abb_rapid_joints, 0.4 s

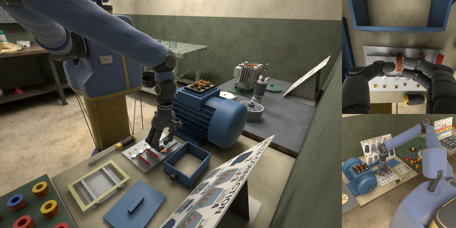R joints 117 20 -126 110 -61 15 -101, 706 -71 39, 0 -7 -100, 13 -99 6, 15, tips 0 -19 159, 15 18 160, -15 18 160. Torso joints 506. Camera 1155 -418 534, -65 57 -51, 65 76 2
MoveAbsJ [117.4,19.7,-126.2,110.4,-60.9,14.8,-101.4], vmax, fine, tool0;
g_MoveTo 15.1;
Set_thumb [0.0,-19.4,158.5];
Set_index [15.2,18.1,160.3];
Set_middle [-15.2,18.2,160.4];
Set_torso [506.2];

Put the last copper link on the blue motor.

MoveAbsJ [117.2,19.6,-126.3,110.5,-60.7,14.6,-101.8], vmax, fine, tool0;
g_MoveTo 17.1;
Set_thumb [0.0,-21.4,158.5];
Set_index [15.2,20.1,160.3];
Set_middle [-15.2,19.2,160.4];
